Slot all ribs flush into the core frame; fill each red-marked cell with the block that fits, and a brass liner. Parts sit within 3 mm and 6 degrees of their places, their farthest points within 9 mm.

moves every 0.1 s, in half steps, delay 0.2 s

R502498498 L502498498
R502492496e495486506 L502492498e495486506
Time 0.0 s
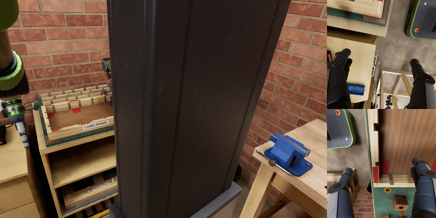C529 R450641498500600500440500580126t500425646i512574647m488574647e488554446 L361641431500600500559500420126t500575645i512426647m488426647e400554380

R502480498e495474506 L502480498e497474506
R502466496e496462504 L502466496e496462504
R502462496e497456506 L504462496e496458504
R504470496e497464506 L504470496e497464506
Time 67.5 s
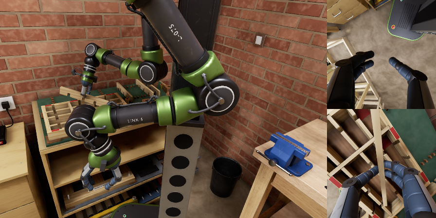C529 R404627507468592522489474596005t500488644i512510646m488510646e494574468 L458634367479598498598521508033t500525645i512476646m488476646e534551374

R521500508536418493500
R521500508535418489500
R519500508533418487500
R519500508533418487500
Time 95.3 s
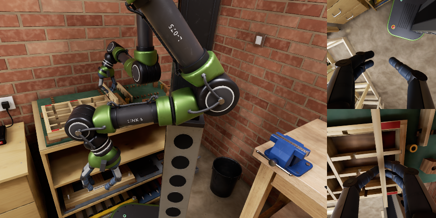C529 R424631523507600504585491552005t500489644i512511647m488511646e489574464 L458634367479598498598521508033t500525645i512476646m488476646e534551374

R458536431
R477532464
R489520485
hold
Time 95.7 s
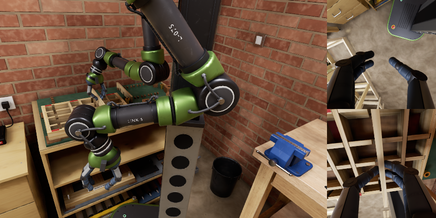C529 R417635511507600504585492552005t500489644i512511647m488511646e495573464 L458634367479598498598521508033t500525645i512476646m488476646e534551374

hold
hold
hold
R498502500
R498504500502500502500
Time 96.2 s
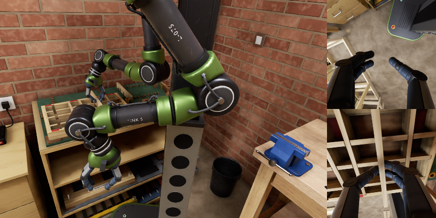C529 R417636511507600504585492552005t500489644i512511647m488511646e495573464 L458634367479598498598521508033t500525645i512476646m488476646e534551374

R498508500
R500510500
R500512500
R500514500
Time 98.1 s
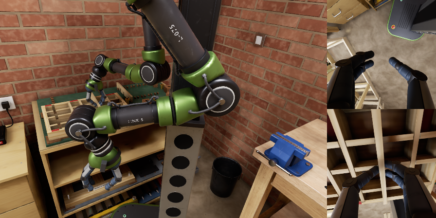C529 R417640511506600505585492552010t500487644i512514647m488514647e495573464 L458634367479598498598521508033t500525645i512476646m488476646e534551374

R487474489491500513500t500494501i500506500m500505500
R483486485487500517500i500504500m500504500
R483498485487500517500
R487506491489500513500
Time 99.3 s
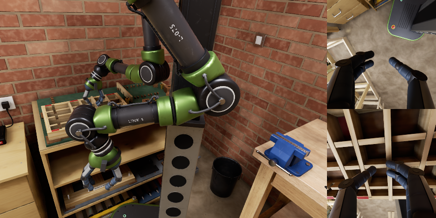C529 R413642509495600497585506552021t500480645i512518646m488518646e494573464 L458634367479598498598521508033t500525645i512476646m488476646e534551374

R502534496
R500528496i500503503
R498514496i500504503m500504503
R498502496i500505504
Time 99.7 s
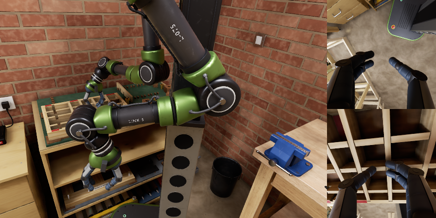C529 R414644509495600498585506552020t500480645i512516645m488516645e494573464 L459634366479598498597521508033t500525645i512476646m488476646e534551374

R498498496i500506504m500505504
Rm500505503
hold
R502504498
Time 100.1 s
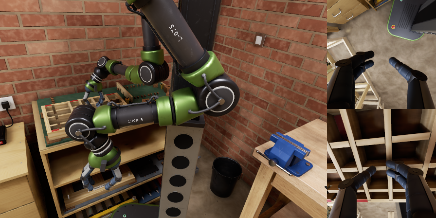C529 R413643509495600497585506552023t500480645i512519647m488519647e494573464 L458634367479598498598521508033t500525645i512476646m488476646e534551374

Ri500504501
hold
R502496506t500492500i500512500m500511500
R507478515i500514500m500514500
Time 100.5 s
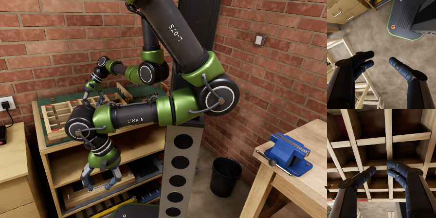C529 R413643509494600497585507552023t500479645i512520648m488520648e494573464 L458634367479598498598521508033t500525645i512476646m488476646e534551374

R518464543i500514500m500514500
R531462580502500500500i500504499m500503499
R544472613502500498500i500497499m500497499
R552484636502500496500i500495499m500495499
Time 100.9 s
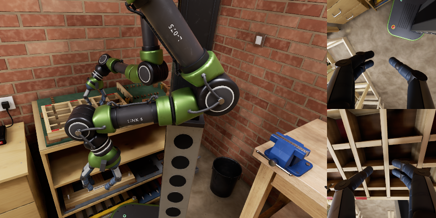C529 R415639514494600496585507552044t500472645i512533648m488533648e492574463 L458634367479598498598521508033t500525645i512476646m488476646e534551374

R556492646502500496500
R559496652504500496500
R559500652503500494500
R559500652i500499500
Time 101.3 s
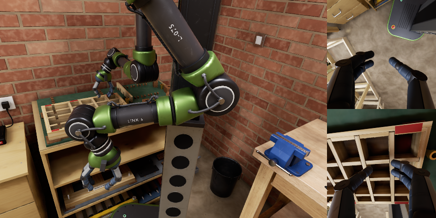C529 R424637537495600497585505552040t500472645i512528647m488528647e481575471 L458634367479598498598521508033t500525645i512476646m488476646e534551374

R559500652503500494500
R561498651
R559502648504500496500
R556508640504500496500
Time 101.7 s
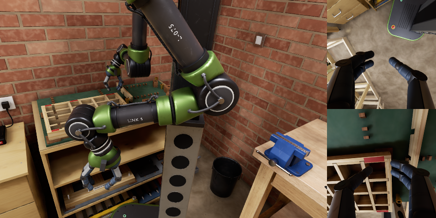C529 R433637561498600498585503552039t500472645i512528647m488528647e474575489 L458634367479598498598521508033t500525645i512476646m488476646e534551374

R546522615
R533534578
R517536541
R507524515
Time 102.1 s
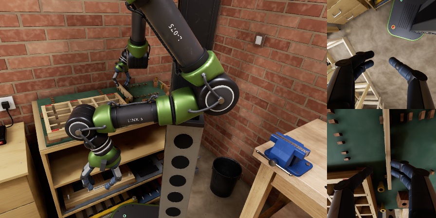C529 R441641582500600499585501552039t500472645i512528647m488528647e472571507 L458634367479598498598521508033t500525645i512476646m488476646e534551374

hold
hold
hold
hold
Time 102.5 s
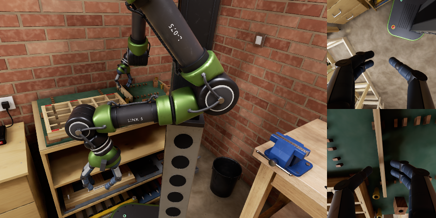C529 R442644583500600500585500552039t500472645i512528647m488528647e472570510 L458634367479598498598521508033t500525645i512476646m488476646e534551374

R500510500t500504500i500496500m500496500
R500520500i500495500m500495500
R500530498t500504500i500495500m500495500
R502530498t500504500i500495500m500495500
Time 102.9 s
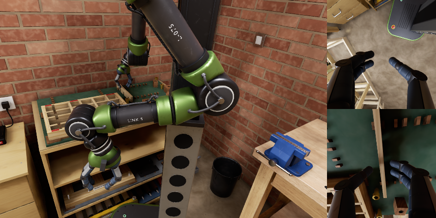C529 R442645584500600500585500552034t500474645i512525647m488525647e472570510 L458634367479598498598521508033t500525645i512476646m488476646e534551374

R502526498t500504500i500495500m500495500
R500520498t500504500i500495500m500495500
R500512498t500504500i500495500m500495500
Rt500504500i500495500m500495500
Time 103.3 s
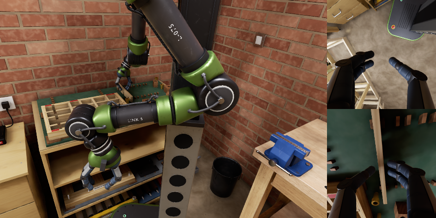C529 R442650584500600500585500552024t500479645i512519647m488520647e472570511 L458634367479598498598521508033t500525645i512476646m488476646e534551374

Rt500504500i500495500m500495500
Rt500504500i500495500m500495500
Rt500504500i500495500m500495500
Rt500504500i500495500m500495500
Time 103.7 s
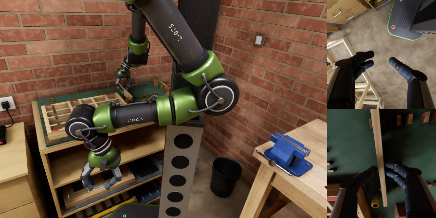C529 R442651584500600500585500552012t500484645i512513647m488513647e472569512 L458634367479598498598521508033t500525645i512476646m488476646e534551374

Rt500504500i500495500m500495500
Rt500506498i500495498m500495498
Rt500518491i500485493m500486493
R500498498t500529482i500477487m500477487
R500484498t500531480i500475486m500475486
R500466496t500530481i500474486m500474486
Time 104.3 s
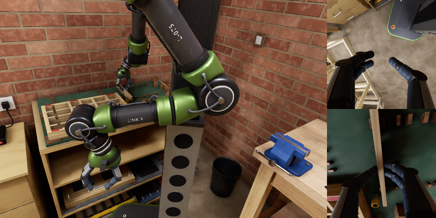C529 R442651584500600500585500552006t500487644i512510647m488510646e472569512 L458634367479598498598521508033t500525645i512476646m488476646e534551374

R495434488t500529482
R484408477
R463402447502500498500
R441410417
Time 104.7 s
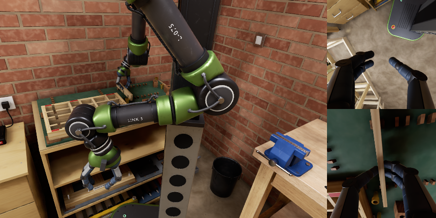C529 R442645583500600500585500552005t500488644i512511646m488511646e472571508 L458634367479598498598521508033t500525645i512476646m488476646e534551374

R422438388
R413462371500500498500
R408484363500500498500
R406494361502500498500
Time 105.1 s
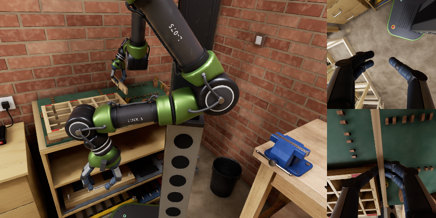C529 R432631570501600501585498552005t500488644i512511646m488511646e472574495 L458634367479598498598521508033t500525645i512476646m488476646e534551374

R404498362502500498500
R404498362
R404498362502500498500
R404500362
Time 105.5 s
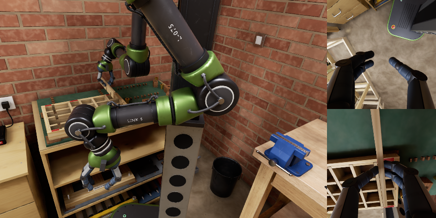C529 R415630546504600502585496552005t500488644i512510646m488511646e476576482 L458634367479598498598521508033t500525645i512476646m488476646e534551374

R404500362
R404500362500500500500
R404500362
R404500362500500498500
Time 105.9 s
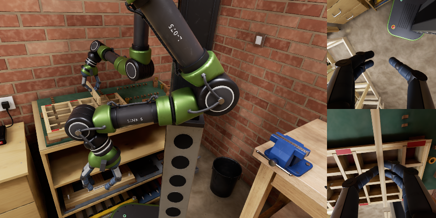C529 R402630526505600503585494552005t500488644i512510646m488511646e479576477 L458634367479598498598521508033t500525645i512476646m488476646e534551374

R404500362t500528483i500473485
R404500362502500498500
R407506367
R413512377
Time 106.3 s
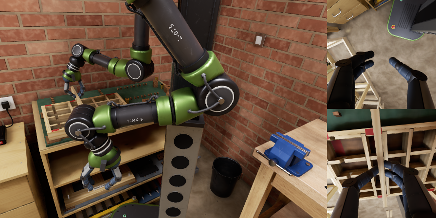C529 R384630502507600504585492552005t500488644i512510646m488511646e476576479 L458634367479598498598521508033t500525645i512476646m488476646e534551374

R432526405
R454534436
R477530466
hold
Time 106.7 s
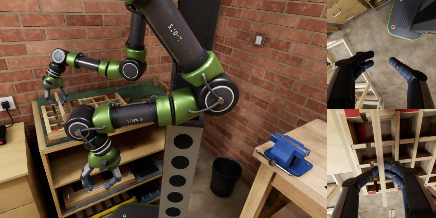C529 R372634485507600505585491552005t500488644i512510646m488511646e469575479 L458634367479598498598521508033t500525645i512476646m488476646e534551374

hold
hold
hold
hold
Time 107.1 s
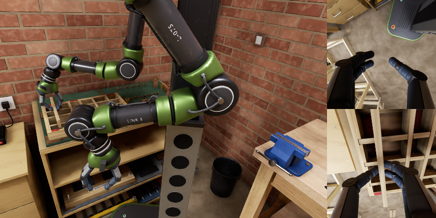C529 R371636483507600504585492552005t500488644i512510646m488511646e468575479 L458634367479598498598521508033t500525645i512476646m488476646e534551374

R500502502
R500504504
R500506504
R500508502
R502512500
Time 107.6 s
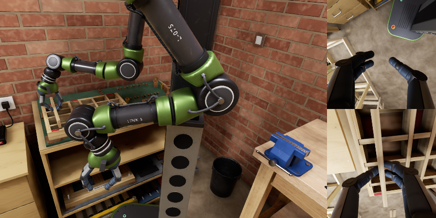C529 R371637484507600504585492552005t500488644i512510646m488511646e468575479 L458634367479598498598521508033t500525645i512476646m488476646e534551374

R502514500
R502516500
R502518500502500502500
R502524500t500527484m500473485
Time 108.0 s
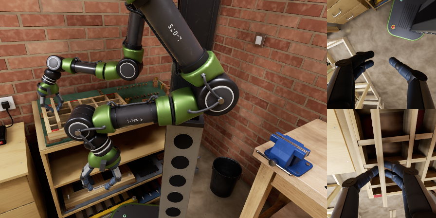C529 R371638484507600504585492552005t500488644i512510646m488511646e468575479 L458634367479598498598521508033t500525645i512476646m488476646e534551374

R500528500
R498524502500500500500
R498516502
hold
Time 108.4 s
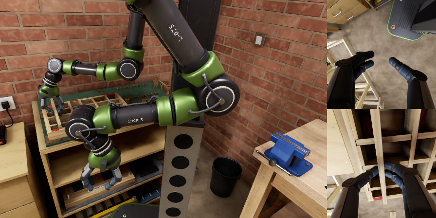C529 R371641483506600506585492552005t500488644i512510646m488511646e468575479 L458634366479598498598521508033t500525645i512476646m488476646e534551374

R498512504
hold
hold
hold
Rt500514494i500485494m500486494
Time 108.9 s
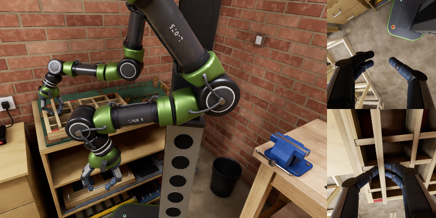C529 R371642483506600505585492552005t500488644i512511646m488511646e468575479 L458634366479598498597521508033t500525645i512476646m488476646e534551374

R498506502t500500501i500499500m500499500
R498490502t500499500i500501500m500501500
R498472502t500498500i500502500m500502500
R496462500498500502500t500497499i500503499m500503499
R494460497495500506500t500495500i500506500m500506500
R489474489489500513500t500495501i500506500m500506500
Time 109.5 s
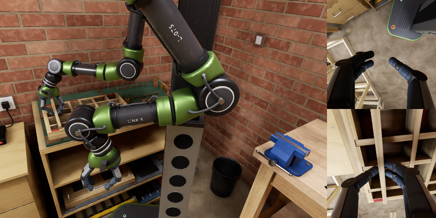C529 R371640484506600505585492552011t500486644i512513647m488513647e468575479 L458634367479598498598521508033t500525645i512476646m488476646e534551374

R485486485486500519500i500504500m500504500
R485498485487500517500
R487504491491500515500
R494514495
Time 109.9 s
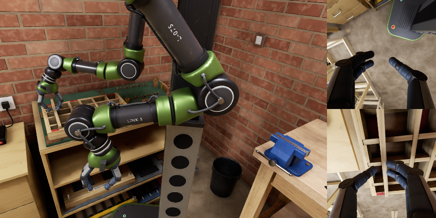C529 R369636482499600500585501552021t500481645i512519647m488519647e470575479 L458634367479598498598521508033t500525645i512476646m488476646e534551374

R498524498
R500534498
R502542498
R502550500i500501503m500501501
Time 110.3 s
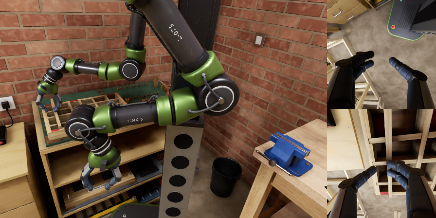C529 R367637481494600497585507552021t500481645i512518645m488518646e470575479 L458634367479598498598521508033t500525645i512476646m488476646e534551374

R500554498
R500552500i500502503m500502502
R504546498i500502502m500502502
R504534500
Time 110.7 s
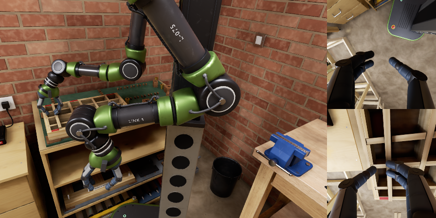C529 R368643481494600497585506552020t500481645i512518646m488518646e470575479 L458634367479598498598521508033t500525645i512476646m488476646e534551374

R504530500i500502502m500502502
R500516498m500503503
R498502496i500505503m500505503
R498500496i500506503
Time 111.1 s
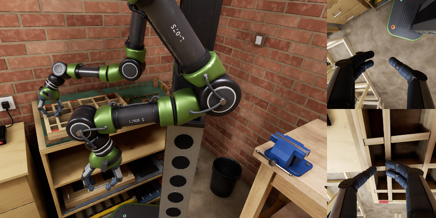C529 R368644481494600498585506552018t500481645i512516645m488516645e469575479 L459634366479598498597521508033t500525645i512476646m488476646e534551374

Ri500505503m500505503
Ri500504502m500504502
hold
hold
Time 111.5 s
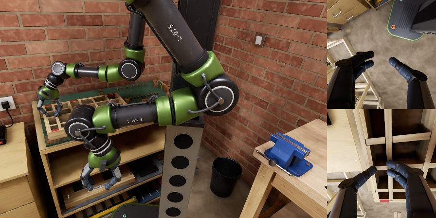C529 R367643481494600497585506552022t500481645i512520647m488519647e470575479 L458634367479598498598521508033t500525645i512476646m488476646e534551374

hold
R502484500
R502458500i500503500m500503500
R500420500i500502500m500501500
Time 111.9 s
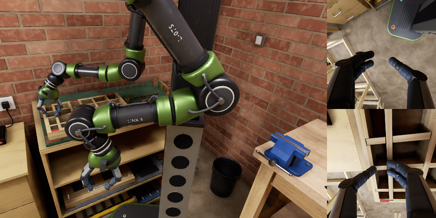C529 R367643481494600497585507552022t500481645i512520648m488519648e470575479 L458634367479598498598521508033t500525645i512476646m488476646e534551374

R502392500i500498499m500498499
R502374500i500497499
R502366500m500498499
R502364500
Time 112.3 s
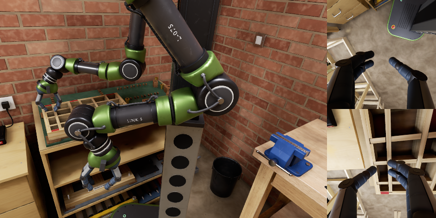C529 R367631481494600497585507552023t500481645i512521648m488521648e471576479 L458634367480598498598521508033t500525645i512476646m488476646e534551374

R500370500
R500390500
R502414500
R502446498
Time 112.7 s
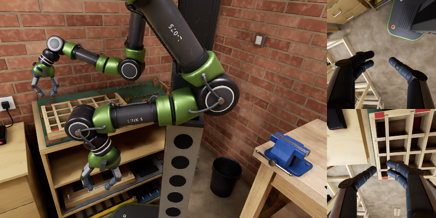C529 R367610481494600497585507552022t500481645i512519647m488519647e468575480 L458634367479598498598521508033t500525645i512476646m488476646e534551374

hold
hold
hold
hold
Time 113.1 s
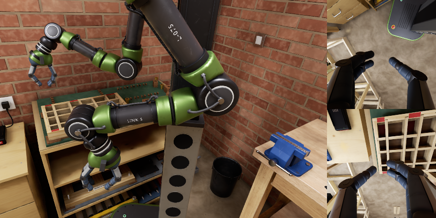C529 R367601481494600497585507552022t500481645i512519647m488519647e466575480 L458634367479598498598521508033t500525645i512476646m488476646e534551374

B500500499
B499499493
B498498482
B497497468
B496495454
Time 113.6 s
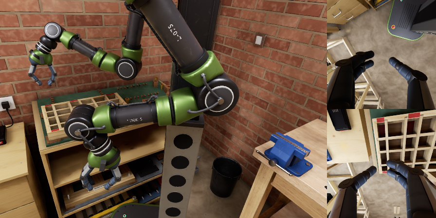C529 R369601484494600497586507550022t500481645i512519647m488519647e468575481 L457634368479598499598521506033t500525645i512476646m488476646e534551373

B495494443
B494493435
B493493429
R504498500 B493492425
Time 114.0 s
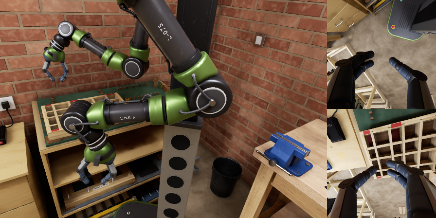C529 R380601502494600498592507538022t500481645i512519647m488519647e479575487 L452634375479598502598521493033t500525645i512476646m488476646e528551370

B493492423
B493492424
B493493428
B494493434
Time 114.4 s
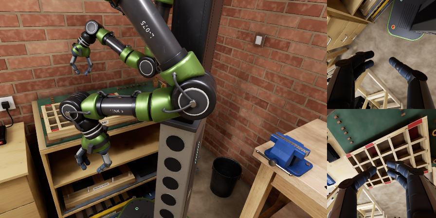C529 R404601528493600499598507517022t500481645i512519647m488519647e498575491 L446634389480598506594521471033t500525645i512476646m488476646e519551367

B495494443
B496495454
B497497466
B498498479
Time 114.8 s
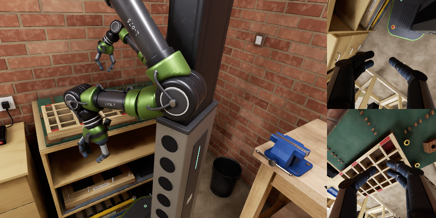C529 R428601546493600500600507498022t500481645i512519647m488519647e512575492 L444634401482598509587521455033t500525645i512476646m488476646e511551366

hold
hold
hold
hold
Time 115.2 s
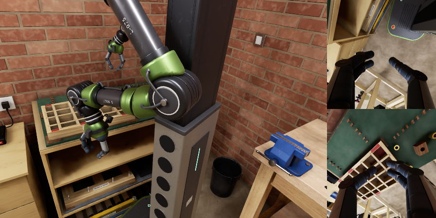C529 R435601550493600501600507493022t500481645i512519647m488519647e515575492 L443634404482598510584521450033t500525645i512476646m488476646e510551366

hold
hold
R502500500
R502508498e500510500 L502508498e500510500
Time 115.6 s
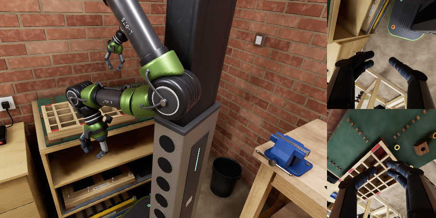C529 R435601549493600501600507493022t500481645i512519647m488519647e515575492 L443634404482598510584521450033t500525645i512476646m488476646e510551366

R500522498e500524500 L500522498e500524500
R500540498e500540500 L500540498e500540500
R500554500e502550498 L500556500e498552500
R502564500e502554498 L500566500e496558500
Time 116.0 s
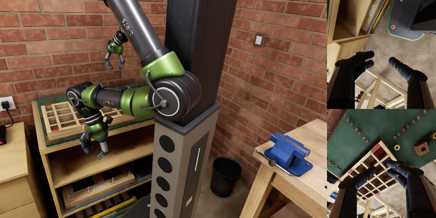C529 R435604549493600501600507493022t500481645i512519647m488519647e515578492 L443637404482598510584521450033t500525645i512476646m488476646e510554366

R502564500e502556498 L500564500e498558500
R502562498e502556498 L502562500e498558500
R500558498e500556500 L502558500e500556500
R500556498e500556500 L502556498e500556500
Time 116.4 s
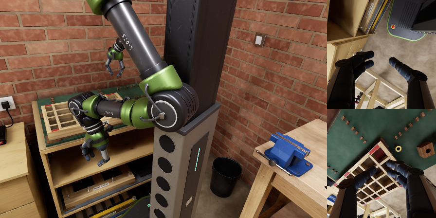C529 R435613550493600501600507493022t500481645i512519647m488519647e516587491 L443646404482598510584521450033t500525645i512476646m488476646e509563366

R500552500e500556500 L500554498e500556500
R500554500e500556500 L500554498e500556500
R500552500e500556500 L500554500e500556500
R500554500e500556500 L500554500e500556500
